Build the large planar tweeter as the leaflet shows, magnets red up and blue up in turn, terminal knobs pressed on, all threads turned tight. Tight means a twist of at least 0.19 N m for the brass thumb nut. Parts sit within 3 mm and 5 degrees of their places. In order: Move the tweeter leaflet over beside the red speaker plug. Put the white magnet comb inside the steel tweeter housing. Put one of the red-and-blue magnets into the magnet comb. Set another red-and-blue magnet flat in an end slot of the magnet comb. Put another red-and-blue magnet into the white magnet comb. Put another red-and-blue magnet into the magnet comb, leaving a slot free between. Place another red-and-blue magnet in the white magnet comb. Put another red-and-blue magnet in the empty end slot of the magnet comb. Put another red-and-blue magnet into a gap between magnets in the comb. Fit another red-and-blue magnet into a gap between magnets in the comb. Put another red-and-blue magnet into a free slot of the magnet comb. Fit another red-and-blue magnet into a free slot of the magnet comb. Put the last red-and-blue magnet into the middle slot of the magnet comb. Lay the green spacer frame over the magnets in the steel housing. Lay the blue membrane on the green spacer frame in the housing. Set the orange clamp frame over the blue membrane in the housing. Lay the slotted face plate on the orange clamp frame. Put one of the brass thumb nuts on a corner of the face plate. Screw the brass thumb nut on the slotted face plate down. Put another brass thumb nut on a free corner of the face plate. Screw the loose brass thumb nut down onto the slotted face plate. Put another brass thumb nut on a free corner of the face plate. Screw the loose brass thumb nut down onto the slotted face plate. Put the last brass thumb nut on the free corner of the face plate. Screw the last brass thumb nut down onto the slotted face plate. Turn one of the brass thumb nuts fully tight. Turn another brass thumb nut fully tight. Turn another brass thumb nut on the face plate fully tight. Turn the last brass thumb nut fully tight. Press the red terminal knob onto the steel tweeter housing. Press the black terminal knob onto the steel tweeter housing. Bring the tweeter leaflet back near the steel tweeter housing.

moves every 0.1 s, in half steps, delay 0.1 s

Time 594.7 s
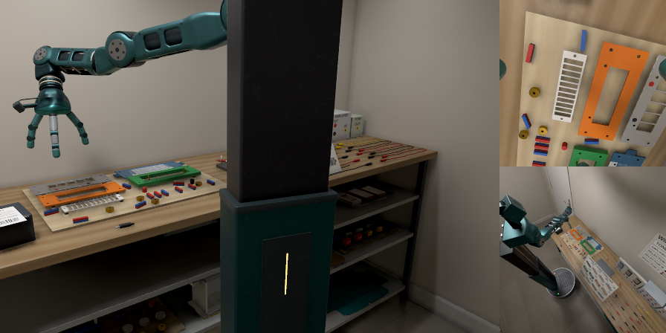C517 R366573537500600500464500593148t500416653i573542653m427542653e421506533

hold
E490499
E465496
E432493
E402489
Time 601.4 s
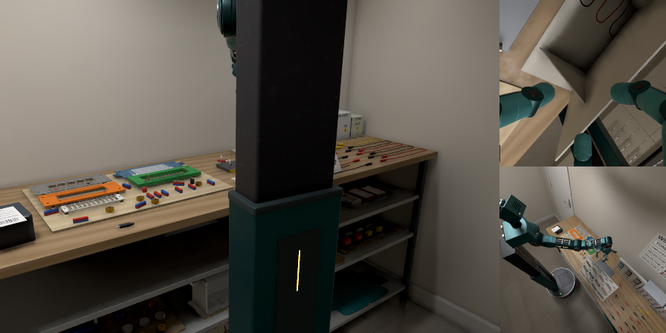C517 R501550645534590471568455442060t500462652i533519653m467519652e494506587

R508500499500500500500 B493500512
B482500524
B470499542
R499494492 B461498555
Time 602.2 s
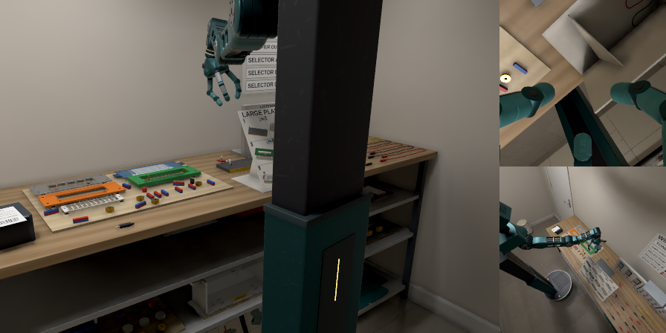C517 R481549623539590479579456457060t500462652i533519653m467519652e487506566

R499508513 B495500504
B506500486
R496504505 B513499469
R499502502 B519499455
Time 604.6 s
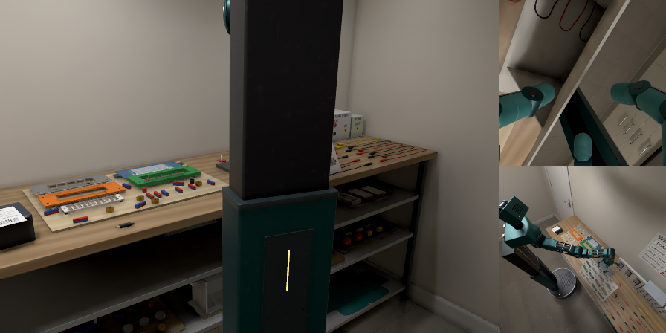C517 R533550646528590465555455430060t500462652i533519653m467519652e515507590

R499538490
R505534490
R509532487
R509526487
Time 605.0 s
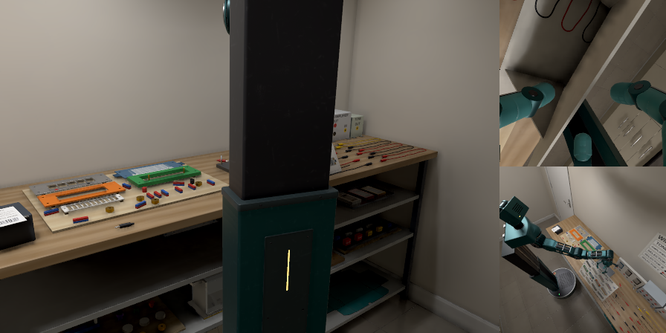C517 R534558644528589465556455430060t500462652i533519653m467519652e515514588

R505516492
hold
hold
Rt500503500i497499500m502499500
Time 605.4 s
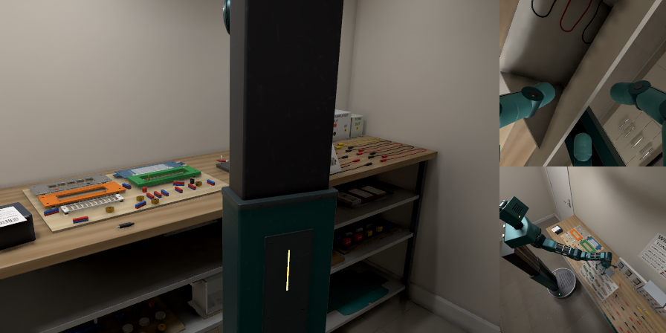C517 R535561642528589465556455430060t500462652i533519653m467519652e516517587

Rt500508500i493496500m507496500
Rt500512500i490494500m510494500
Rt500512500i489494500m510494500
Rt500512500i489494500m510494500
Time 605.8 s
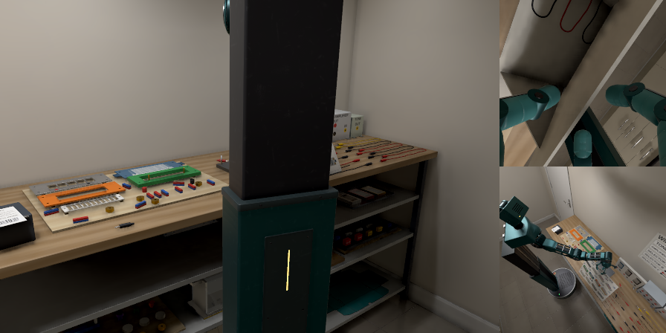C517 R535561642528589465556455430042t500471653i525515653m474515653e516517587

Rt500504499i495497498m505497498
Rt500514494i482490491m518490491
Rt500503500i497498500m503498500
Rt500507498i492495497m508496497
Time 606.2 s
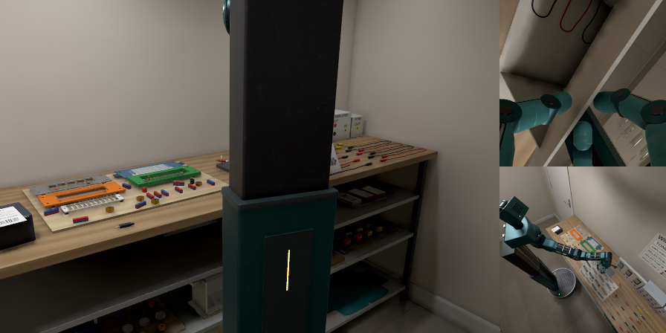C517 R534561642528589465556455430011t500485649i511507648m488507648e516517587

Rt500514492i483490488m517490489
Rt500521488i475486482m525486482
Rt500523486i476486481m524486481
Rt500524485i475485478m525486479
